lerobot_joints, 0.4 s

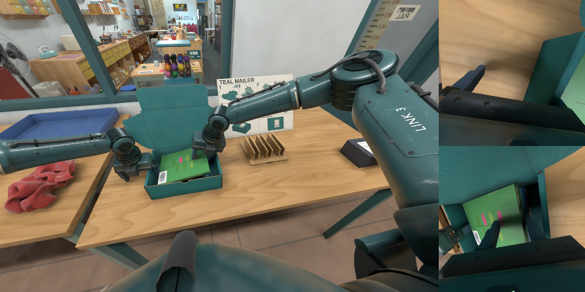R joints 106 21 -124 92 102 -40 67, 525 -27 80, 22 32 -92, 0 -94 -33, 53. L joints 92 39 -113 91 83 -65 55, 522 209 19, 14 4 -99, -1 -100 -4, 110. Torso joints 337. Base. Head -11 41. Camera 111 -17 493, 74 -15 -66, -20 -98 0
{"right_j1.pos": 106.1, "right_j2.pos": 20.8, "right_j3.pos": -123.7, "right_j4.pos": 91.7, "right_j5.pos": 101.8, "right_j6.pos": -39.7, "right_j7.pos": 67.3, "right_grip.pos": 48, "left_j1.pos": 92.4, "left_j2.pos": 38.5, "left_j3.pos": -113.3, "left_j4.pos": 91.1, "left_j5.pos": 82.9, "left_j6.pos": -65.1, "left_j7.pos": 54.8, "left_grip.pos": 100, "t1.pos": 336.6, "forward.pos": 0.0, "left.pos": 0.0, "turn_left.pos": 0.0, "pan.pos": -11.4, "tilt.pos": 41.2}

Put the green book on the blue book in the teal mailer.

{"right_j1.pos": 106.8, "right_j2.pos": 12.7, "right_j3.pos": -126.0, "right_j4.pos": 87.6, "right_j5.pos": 99.2, "right_j6.pos": -48.0, "right_j7.pos": 71.7, "right_grip.pos": 69, "left_j1.pos": 93.6, "left_j2.pos": 38.4, "left_j3.pos": -113.0, "left_j4.pos": 91.9, "left_j5.pos": 83.2, "left_j6.pos": -66.6, "left_j7.pos": 55.4, "left_grip.pos": 100, "t1.pos": 336.3, "forward.pos": -0.1, "left.pos": 0.0, "turn_left.pos": 0.0, "pan.pos": -11.3, "tilt.pos": 41.2}
